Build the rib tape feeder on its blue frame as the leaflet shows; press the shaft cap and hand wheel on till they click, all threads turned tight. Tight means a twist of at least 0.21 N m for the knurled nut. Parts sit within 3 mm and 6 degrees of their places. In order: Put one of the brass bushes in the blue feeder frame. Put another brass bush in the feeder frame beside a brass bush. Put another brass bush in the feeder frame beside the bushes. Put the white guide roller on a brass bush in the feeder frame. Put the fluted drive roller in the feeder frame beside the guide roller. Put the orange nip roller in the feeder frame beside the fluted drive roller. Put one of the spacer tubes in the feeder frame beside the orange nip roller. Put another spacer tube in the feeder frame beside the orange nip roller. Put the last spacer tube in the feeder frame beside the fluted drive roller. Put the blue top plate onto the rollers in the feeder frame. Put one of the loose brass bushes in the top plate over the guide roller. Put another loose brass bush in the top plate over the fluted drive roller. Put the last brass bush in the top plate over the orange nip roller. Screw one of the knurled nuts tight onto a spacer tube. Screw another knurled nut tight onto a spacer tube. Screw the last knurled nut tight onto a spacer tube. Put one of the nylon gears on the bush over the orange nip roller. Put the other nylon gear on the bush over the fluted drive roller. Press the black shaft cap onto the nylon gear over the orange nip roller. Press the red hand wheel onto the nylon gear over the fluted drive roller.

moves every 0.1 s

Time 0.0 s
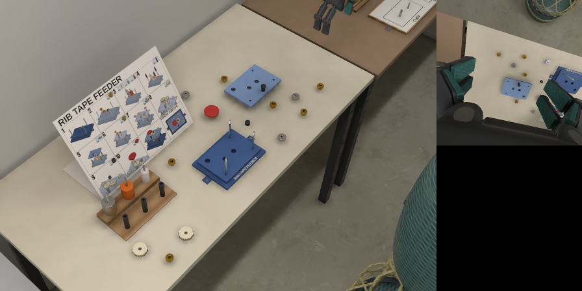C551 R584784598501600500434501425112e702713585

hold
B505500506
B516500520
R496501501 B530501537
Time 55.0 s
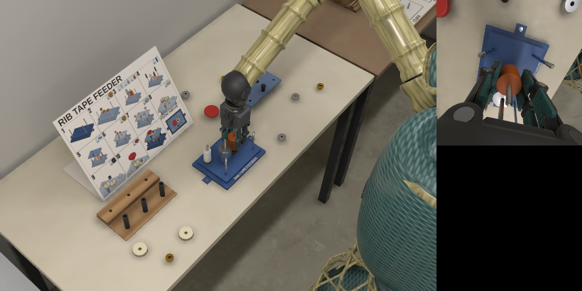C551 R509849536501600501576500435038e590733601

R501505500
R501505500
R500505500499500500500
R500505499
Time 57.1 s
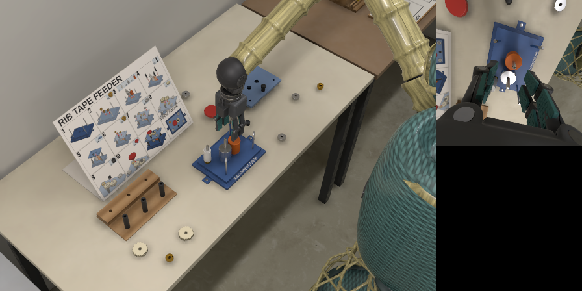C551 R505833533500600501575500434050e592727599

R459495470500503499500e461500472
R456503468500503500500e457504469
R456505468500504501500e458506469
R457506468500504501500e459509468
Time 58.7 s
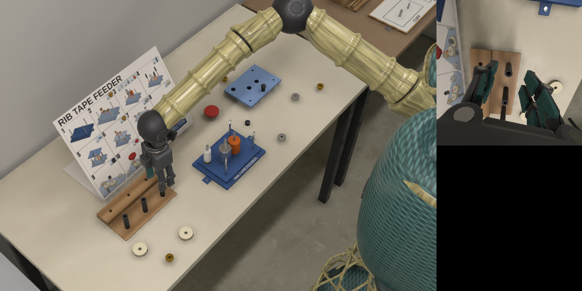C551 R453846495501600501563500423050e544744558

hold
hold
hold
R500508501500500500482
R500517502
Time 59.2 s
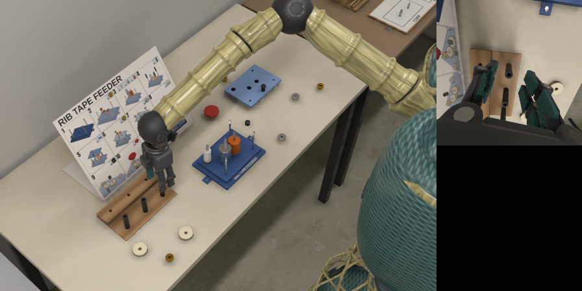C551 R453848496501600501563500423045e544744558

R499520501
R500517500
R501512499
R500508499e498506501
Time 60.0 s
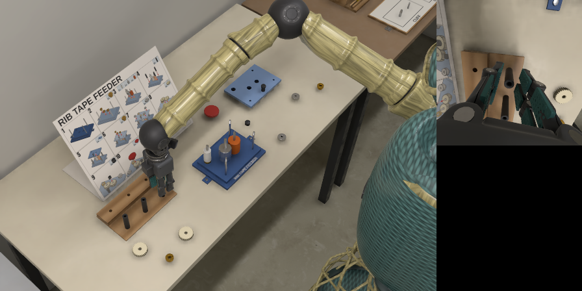C551 R453855496501600501563500423032e542748558

R500500500500500500468
R500500500
hold
hold
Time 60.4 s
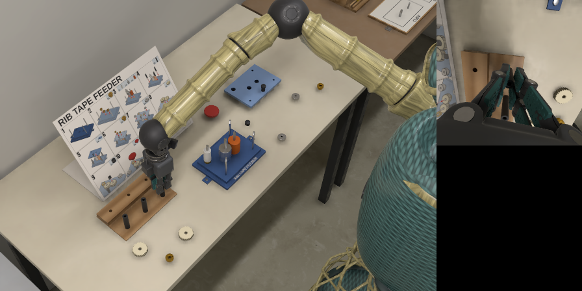C551 R453855496501600501563500423011e542748558

R500498500
R500491500
R501483501
R506475506e510486507
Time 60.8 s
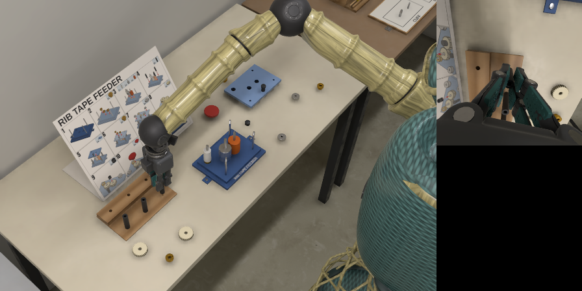C551 R454850496501600501563500423011e543746558

R513471513e517482515
R522471523e525478524
R530475531e530478530
R534478535e535479533
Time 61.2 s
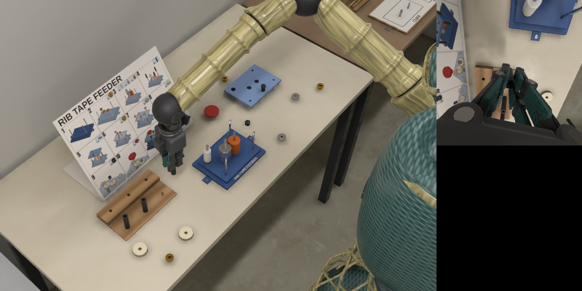C551 R464839507500600501563500423011e554737568

R535480535e536482533
R535481536e537484532
R535482536e538486531
R535484536e539488530
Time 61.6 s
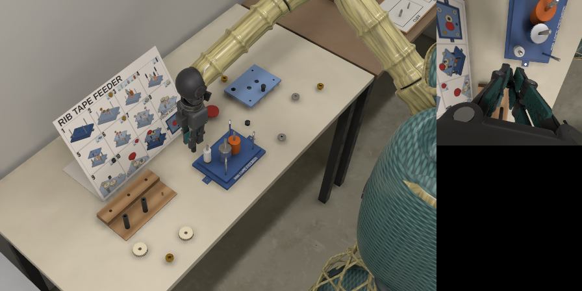C551 R479831523500600500564500423011e570729582

R536484537e541490530
R536485537e542492529
R536485537e544493528
R536487537501500499500e543495526
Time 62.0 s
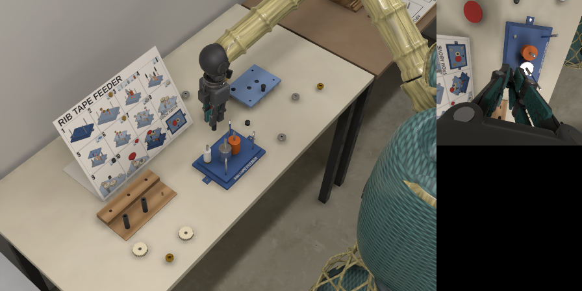C551 R493825537500600500564500423011e589725595

R534491535e541498524
R527499528e532502519
R519506520e520504513
R509510510e508504507
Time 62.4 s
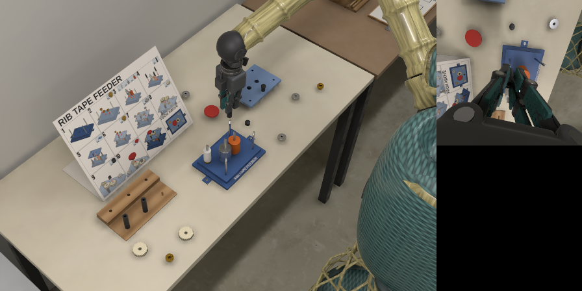C551 R505824549501600501563500423011e603726604

R502509502
R500506500
hold
hold
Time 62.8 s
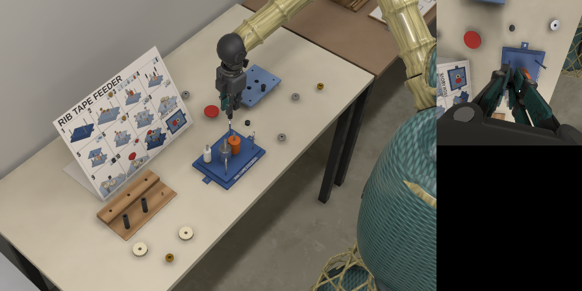C551 R506826550501600501563500423011e603727605

hold
R500500499
R500502499
R500505498
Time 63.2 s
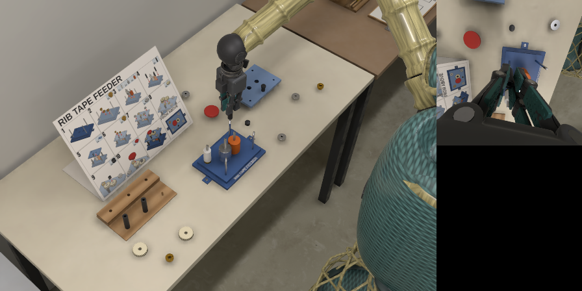C551 R506827550501600501563500423011e603727605

R500506498
R500506499
R500505500
R500505500
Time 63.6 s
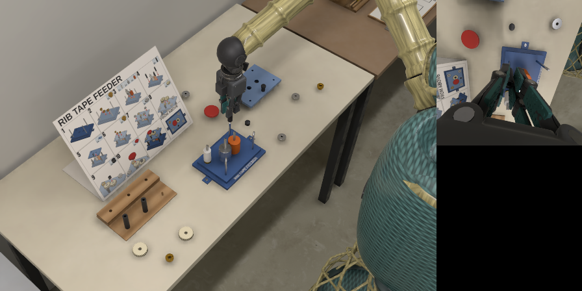C551 R506830550501600501563500423011e602727605

R500504500
hold
R500500499
hold
hold
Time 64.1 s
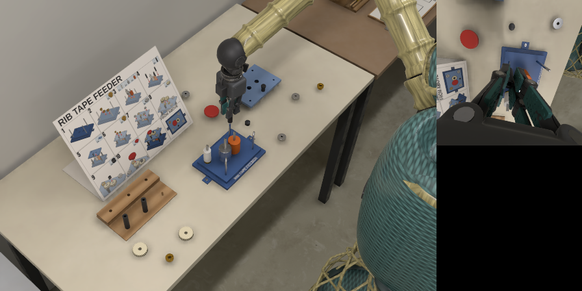C551 R506831550501600501563500423011e601728605

R500510500
R500523500e493510504
R499534499e488515505
R500539499e485516503
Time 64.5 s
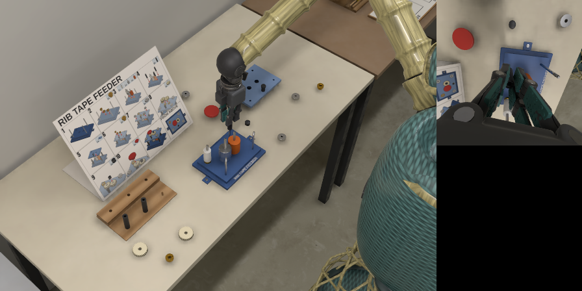C551 R505839550501600501564500423011e598731605

R500533499
R500522499
R500512499
R500508499
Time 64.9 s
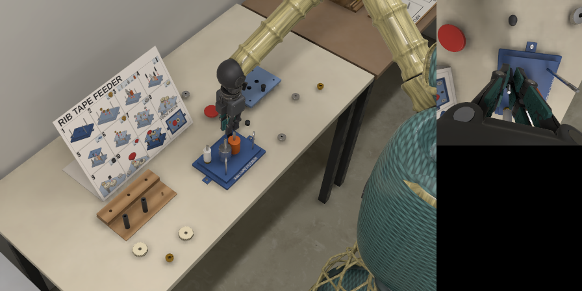C551 R505850550501600501563500423011e594735606

hold
hold
R500500499500500500515
R500499499
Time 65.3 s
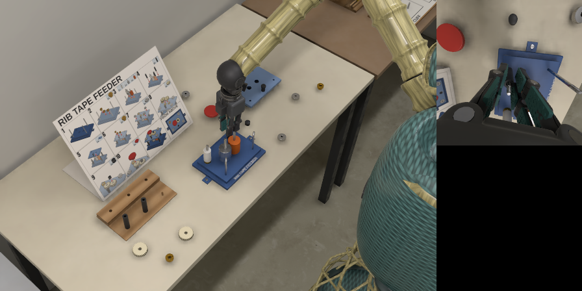C551 R505851550501600501563500423025e593736606

R500498500
R500497500
R500492500
R500484500e507496501
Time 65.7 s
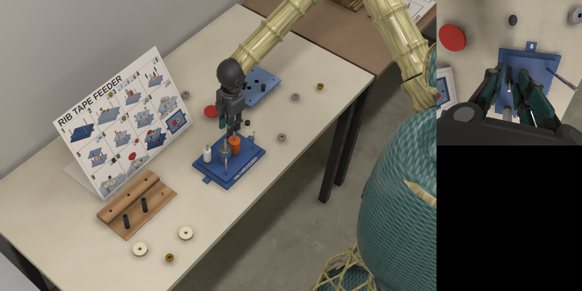C551 R505848550501600501563500423026e594735605

R500472500e512491501
R498465497e511487498
R486471485e494488489
R473483471e474492479
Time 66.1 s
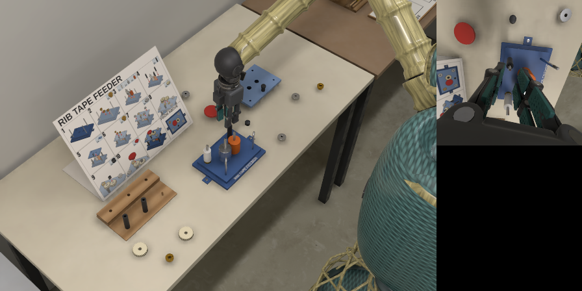C551 R504837547501600501563500423026e596730604

R464492463500500500500e462496473
R463497462e460499472
R465500462e460502471
R465501462e462504470
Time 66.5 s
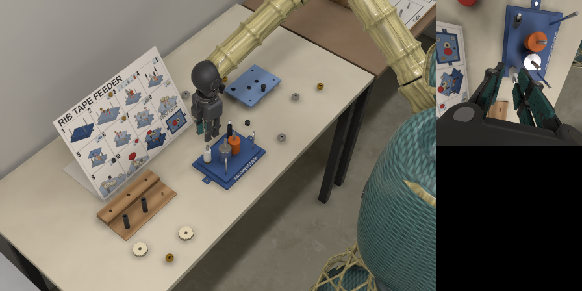C551 R486835529501600501563500423026e579730591

R464502462e463506470
R464502462e464507469
R464502463e465508468
R465503463e466510467
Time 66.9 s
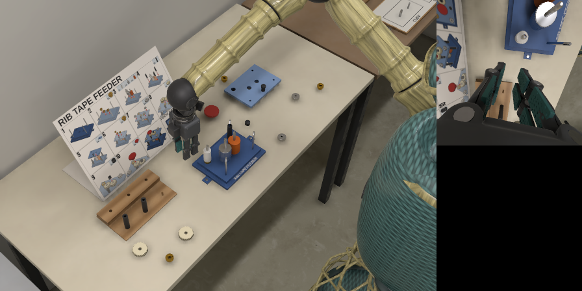C551 R470836513501600501563500423026e563733577

R464504462e467512467
R464505462e468514465
R464505463e469515464
R465506463e471516463
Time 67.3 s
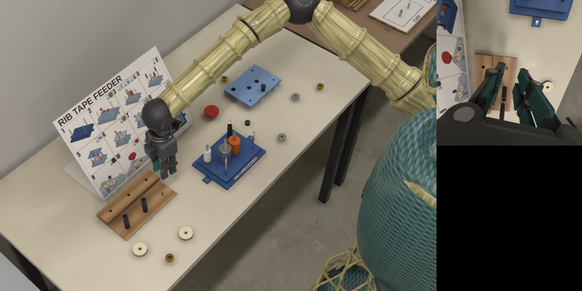C551 R455837496501600501563500423026e549739562

R465507463e472518463
R467510465e474521464
R473512473e479519470
R482514482e486516480
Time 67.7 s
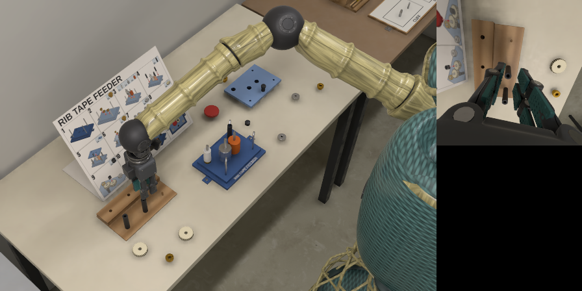C551 R443841483501600501564500423026e538747546

R492513492
R498510499
R500506500
R500502500
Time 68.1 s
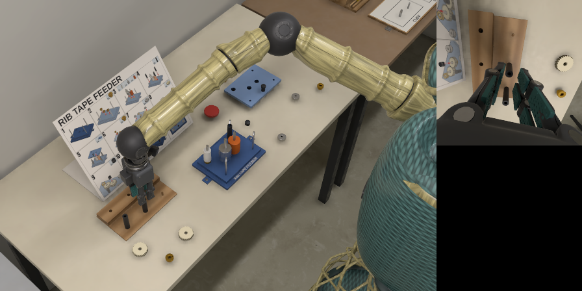C551 R441846481501600501564500423026e536750544

hold
hold
hold
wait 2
R501500501
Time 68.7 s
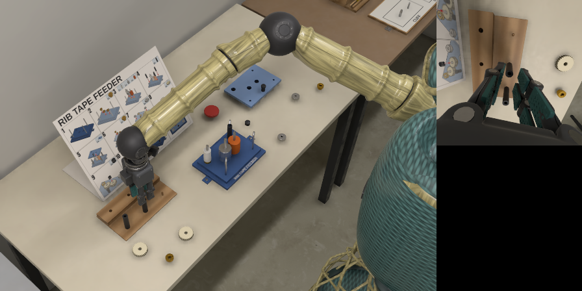C551 R441846481500600501564500423026e536750544

hold
R500500500
hold
R500501499500500500506
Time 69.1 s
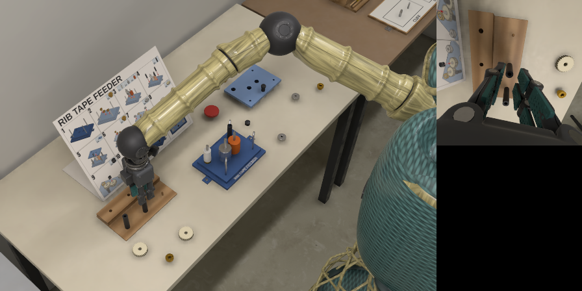C551 R441846481500600501564500423026e536750544

R500508500
R500516500
R500520499
R500518499
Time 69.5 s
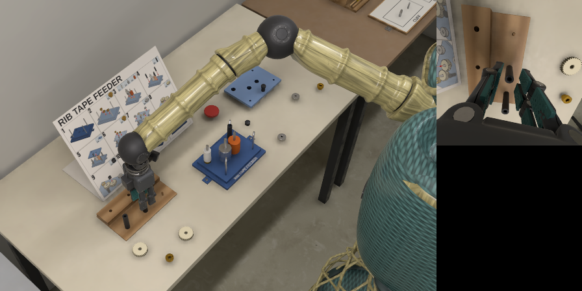C551 R441852481501600501564500423032e535753543

R500512500
R500507501
hold
hold
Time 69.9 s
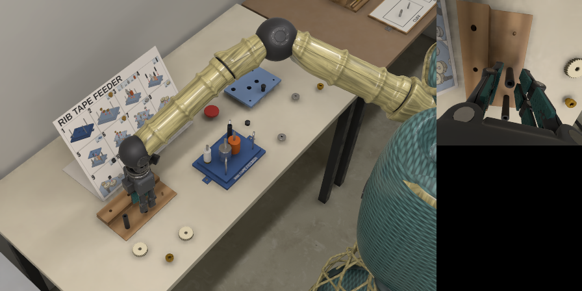C551 R441855481500600501563500423032e534755543

hold
R501500500500500500468
Re499503502
hold
hold
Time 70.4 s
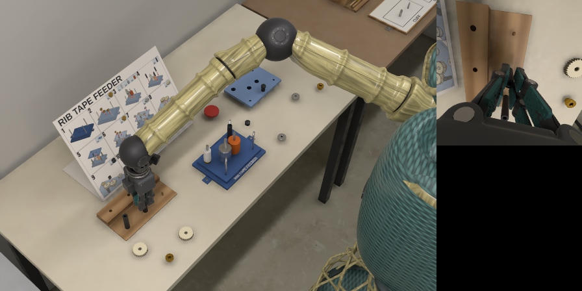C551 R441855481500600501563500423011e534755544

hold
hold
R500495500
R500487500
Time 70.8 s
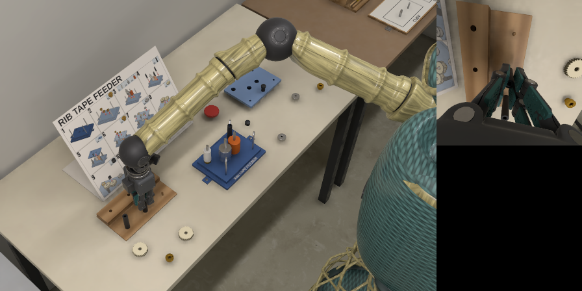C551 R441855481500600501564500423011e534755544

R504478502
R511471506
R521469514e518476521
R533473522e524474532
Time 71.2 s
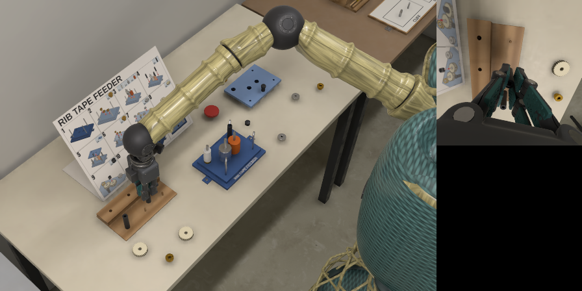C551 R444845483500600501563501423011e539746548

R540478527e529473536
R542481528e531474535
R543483529e533476535
R544484529e535478534
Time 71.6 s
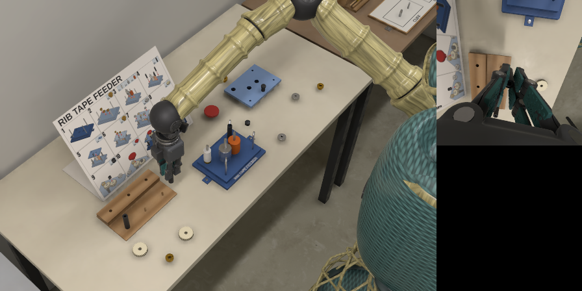C551 R464835496499600501563501423011e553734564

R544485529e536480533
R544485530e537482532
R544485530e539484531
R544487529e540487530
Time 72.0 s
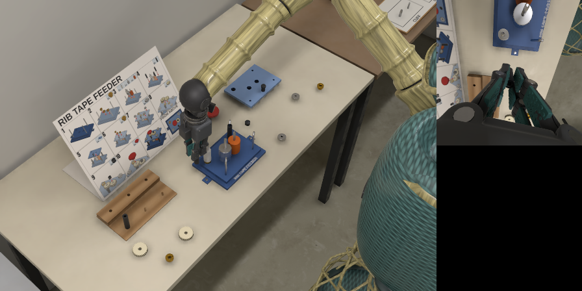C551 R480829508499600501563501423011e570726578

R545488530e541488530
R545489530e543489529
R544490530e544492528
R545490530e546495528
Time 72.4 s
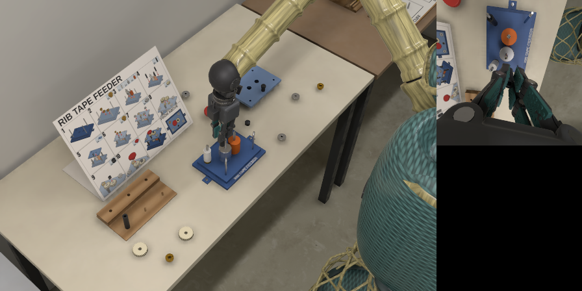C551 R499824521500600501563501423011e589721591

R545492530e547497527
R544494530e547500525
R537500525e539503521
R528508518e525505515
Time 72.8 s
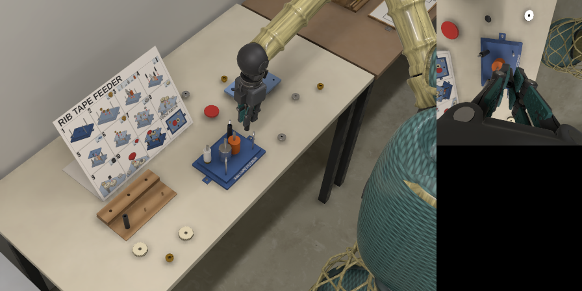C551 R518821534499600500563501423011e609721603

R516512511e512505510
R506512504e501504504
R501509501e497503501
hold
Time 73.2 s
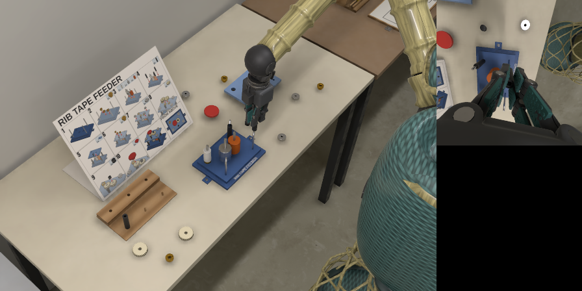C551 R524827538501600501563500423011e611722606

hold
hold
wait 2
R499500499
hold
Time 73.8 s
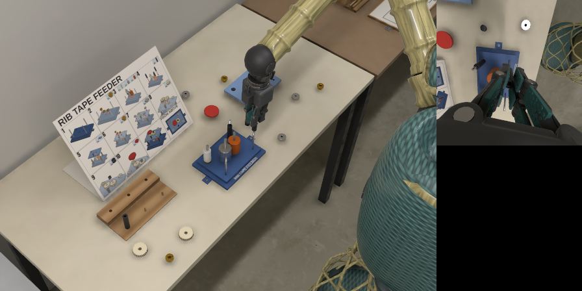C551 R524827538501600501563500423011e611722605

hold
R500499499
hold
hold
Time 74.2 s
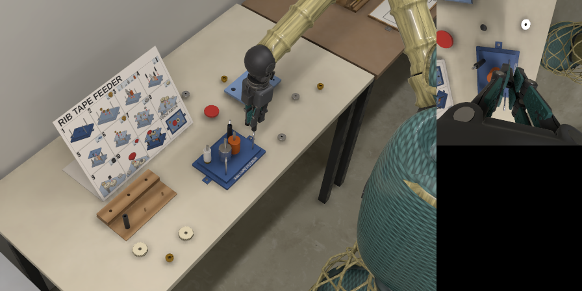C551 R524826538501600501563500423011e611722605

R500502500
R500505500
R501506500
R501506500
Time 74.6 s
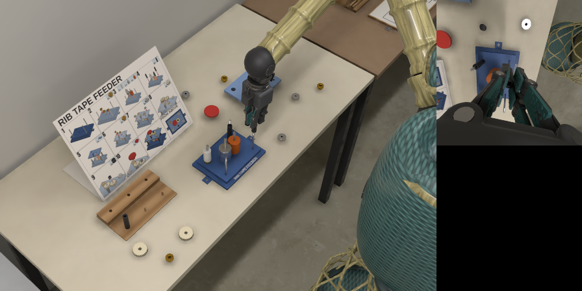C551 R524828538500600501563500423011e611723605

R500505500
R500505499
R500504499
hold
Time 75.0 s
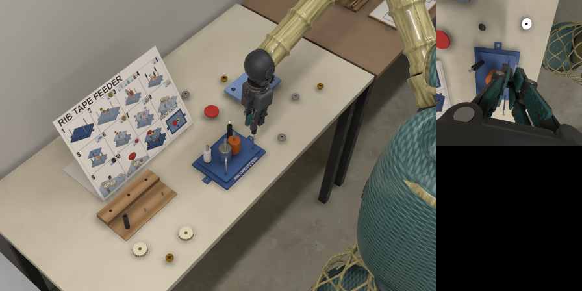C551 R524830538501600501563500423011e610723605

hold
R500502500
R500511500
R500522499e490509502
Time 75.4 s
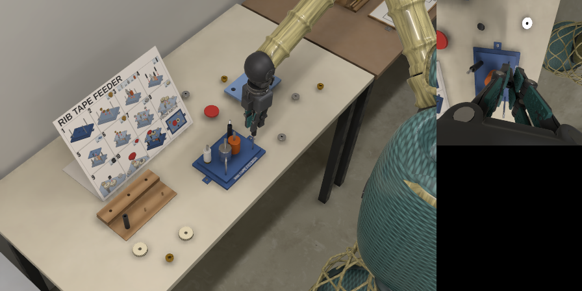C551 R524834538501600501563500423011e609724605

R500533499e484514502
R500539499500500500500e481515501
R500533499e484513501
R500522499e489507500
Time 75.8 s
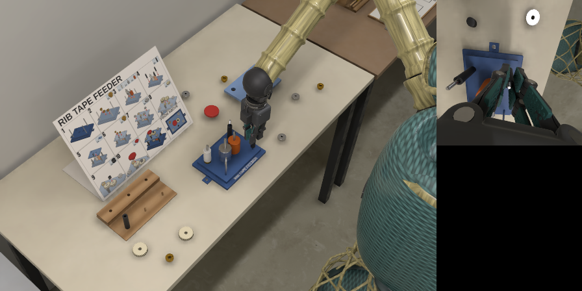C551 R524847538501600501563500423011e602730606

R500512499e494504500
R500507499
hold
hold
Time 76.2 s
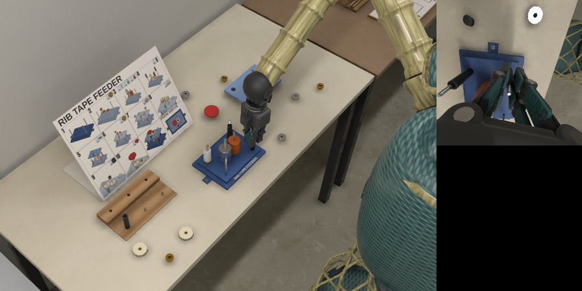C551 R524851538501600501563500422011e600731606

hold
R500499499500500500521
hold
R500498499
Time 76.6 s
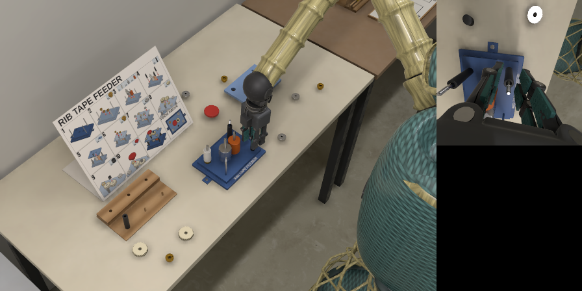C551 R524851538501600501563500423032e600731606

R500496500
R500491500
R500484500
R500472500e513491500
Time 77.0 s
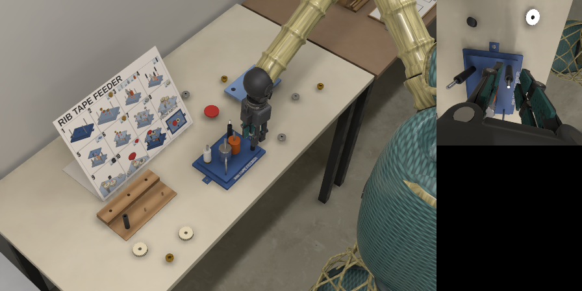C551 R524846538501600501563500423032e602729606

R497465498e513489498
R484470488e494489489
R468481476e472492479
R458490469e459496474
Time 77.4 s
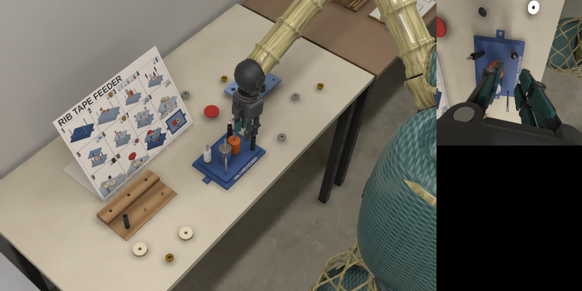C551 R515834531501600501563500423032e599725601

R457496468e457499472
R458498469e457502471
R458499468e459504472
R457501468e460506471
